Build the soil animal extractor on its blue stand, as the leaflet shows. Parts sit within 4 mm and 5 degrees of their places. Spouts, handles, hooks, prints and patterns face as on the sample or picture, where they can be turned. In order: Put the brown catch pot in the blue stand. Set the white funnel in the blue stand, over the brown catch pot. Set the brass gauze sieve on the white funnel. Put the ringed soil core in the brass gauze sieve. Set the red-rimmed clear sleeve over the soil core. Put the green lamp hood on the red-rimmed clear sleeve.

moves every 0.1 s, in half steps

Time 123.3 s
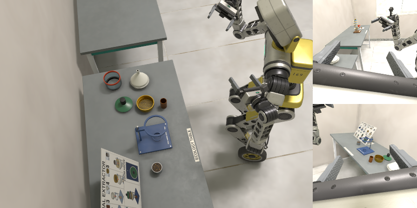C559 R565785535449507414420461544110e617849581 L578773437465507594590532531110e601841382

hold
R500494500500502497500
R498484501501506492500
R498478501502510486500
R497480502501516479500
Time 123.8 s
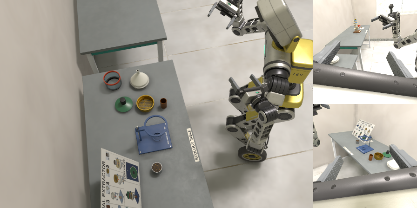C559 R565781535445512417419467549110e615845585 L578773437465507594590532531110e601841382

R497482502503518475500
R498484504503520472500
R498484504503520472500
R498482504502520473500
R498482504502520473500
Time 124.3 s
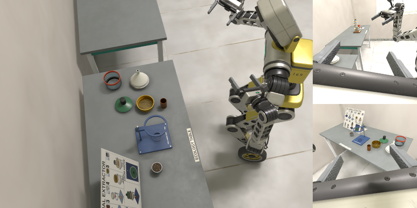C559 R564777536436530430424486563110e610830595 L578773437465507594590532531110e601841382

R500484503503520472500
R500484503503518475500
R501484504503518478500
R500482503501514482500
R500478500501508489500
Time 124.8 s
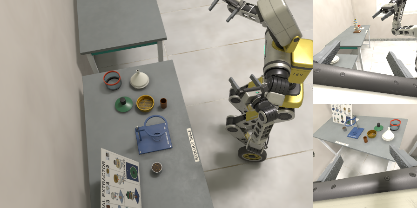C559 R564772537434546441433499574110e605813600 L578773437465507594590532531110e601841382

R500484500e496472505
hold
R501498502
hold
hold
B503500504
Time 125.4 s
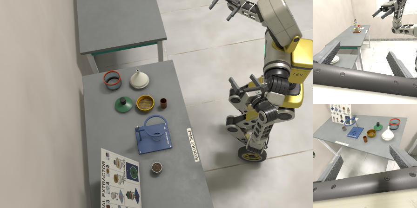C559 R565770537434547441434500575110e604809600 L578773437465507594590532531110e601841382

B512500514
B524501528
R494502499 B536501542
B546502554
L499500498 B553503562
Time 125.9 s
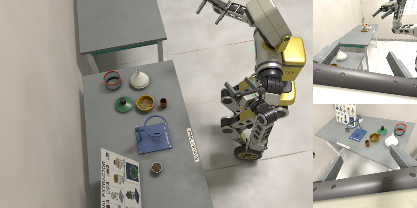C559 R544770528442547434425499566110e576809597 L570773432454507588585532542110e600841380

R496500498 B558504568
B560504572
B560504572
B558504569
B554503564
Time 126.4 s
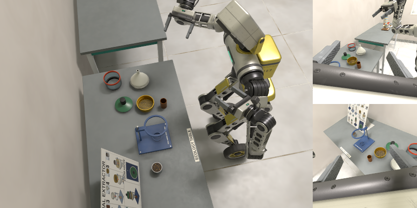C559 R504770502462547420410500543110e516809576 L555773415432507573571532563110e597841374

B547503556
B538502546
R503500500500500500500 B528501534
B516500520
R502498503 B504500509
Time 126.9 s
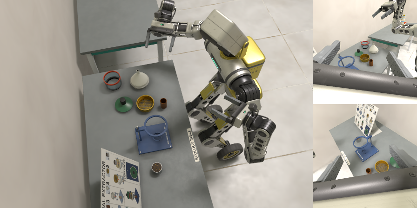C559 R484771481475547415404500528110e485809557 L548773404421507561560532573110e597841370

R504498505 L502500503 B493500514
R504498502 B484500530
B477499546
B473498554
B475499552
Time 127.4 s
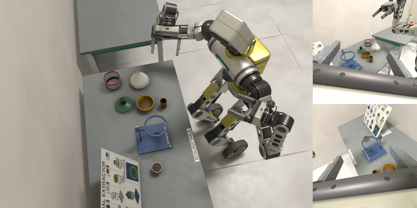C559 R494770472486547413401500516110e485809547 L567773404414507551550532581110e620841376

L500500500 B480499541
B489499523
hold
R496502501 L496500501
hold
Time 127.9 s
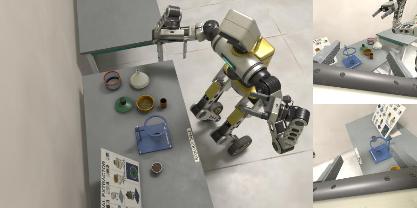C559 R500770468493547412400500508110e485809541 L579773405410507544543532584110e634841381

hold
hold
hold
L493480498
L481464495500500500493
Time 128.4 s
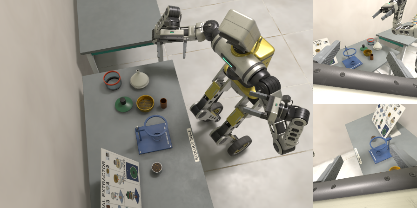C559 R500770468493547412400500508110e485809541 L578770405410507544544532584110e634839380

L453476491500500497500
L425498488502500496486
L413528492501502494500
L412552500501502492493
L413564509501502489500
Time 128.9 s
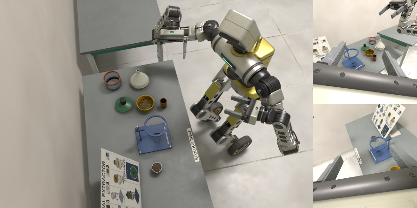C559 R500770468493547412400500508110e485809541 L557775403412512545547528584087e636834377

L420572517502502486493
L424578523503504485500
L429580530502504486494
L433580534502502486500
L437582539502502486496
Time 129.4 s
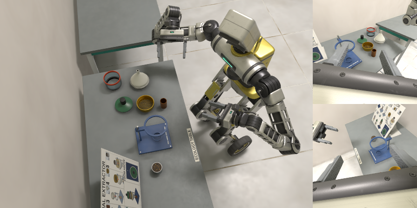C559 R500770468493547412400500508110e485809541 L536797411416523548553520583070e636832376

L440582544503504485500
L443582547503504485500
L447582549502502486500
L449582552502504486500
L450582557503504485500
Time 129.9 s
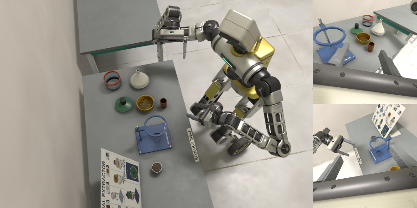C559 R500770468493547412400500508110e485809541 L521820424421533552558510581070e626835375

L453580560503504485500
L454578561502504486500
L455580563502502486500
L456578564501502489500
L457574562501502492500
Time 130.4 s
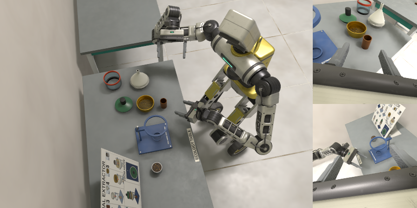C559 R500770468493547412400500508110e485809541 L508841441427541555561501579070e610848384

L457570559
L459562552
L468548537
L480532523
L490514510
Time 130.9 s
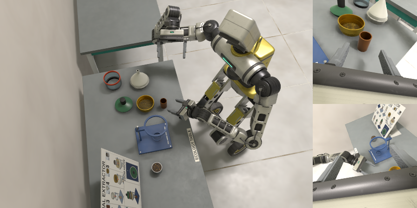C559 R500770468493547412400500508110e485809541 L499855452428542555561500579070e602855395

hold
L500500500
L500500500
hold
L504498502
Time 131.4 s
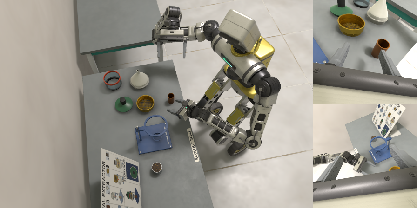C559 R500770468493547412400500508110e485809541 L499855452428542555561500579070e602856395

L517496509
L532496515
L544494521
L545496526
L528504523
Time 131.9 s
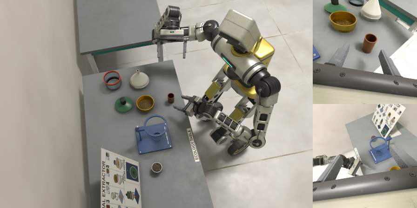C559 R500770468493547412400500508110e485809541 L509854457428542555561500579070e608857397

L509510518
L500506510
L500502503
hold
hold
R489516509 L490512513
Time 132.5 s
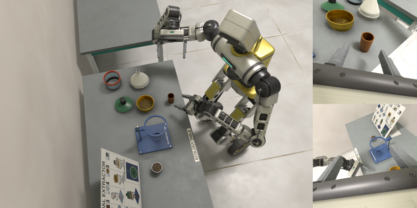C559 R500771468493547412400500508110e485809541 L509855459428542555561500579070e609858398

R475532520502504499497 L478522527
R460548534506512495500 L470526533
R452558540514518492490e522528561 L466524531
R454558538517524489500e521512560 L467522529
R459550535517528486491e519496556 L468520527
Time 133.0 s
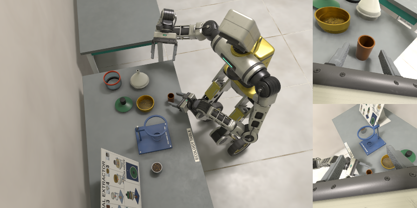C559 R489785477483556419403505524088e490817554 L500862468428542555561500579070e602862406

R463546534519528488500e517490550 L472516522
R461546535519528488491e517486548 L478514517500500500460
R461546535519528488500e515486539 L487508510500500500460
R464544535517528486491e515482536 L497502502500500500460
R466544534517528486500e515482536 L500500500500500500462
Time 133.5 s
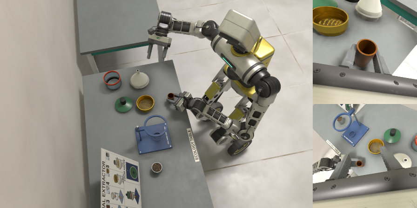C559 R479797486472572436414510550070e495814567 L496864471428542555561500579038e598862410

R464544535519528488490e513478530 L500498500
R463544537519528488500e510482523 L500480497
R464544535519528488490e509484521 L501462492
R466544534519528488500e505488514 L504450466500496500500
R467544533517528486500e504486512 L508448438500492500500
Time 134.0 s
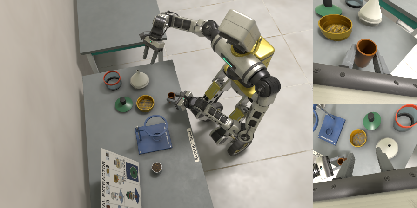C559 R469810496467585459432509573050e497809573 L497856465427542554559500581038e597861408

R467546533517528486500e502484506 L508460415500486500500
R467546533519528488500e498494497 L505476402500480500500
R466552534519528488500e499500498 L504488395500476500500
R465558533519526488500e500492503 L503494394500476500500
R462562527514520492500 L500500393500476500500
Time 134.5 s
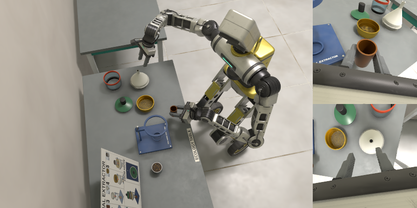C559 R459824505470594483453501588050e498807574 L499851438418542538542500591038e605857397

R465564520509514495500 L495506392500476500500
R475554510503506498500 L490510393500478500500
R484536502 L486514397500478500500
R493518501 L476516410500484500500
L465518429500490500500
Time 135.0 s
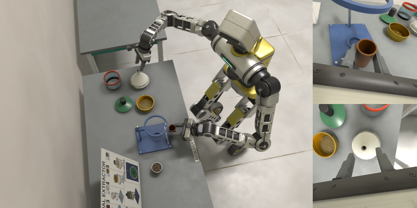C559 R454835507471595486457500590050e499809575 L494854410412542523525500597038e611854391

L462516458
L467512487
L482506499
hold
hold
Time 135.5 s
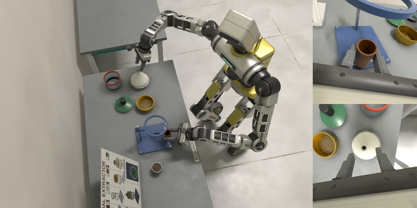C559 R454835507471595486457500590050e499809575 L489856407412542522524500597038e606853390

L484500505
L465500510
L454502513
L454506513
L457510510
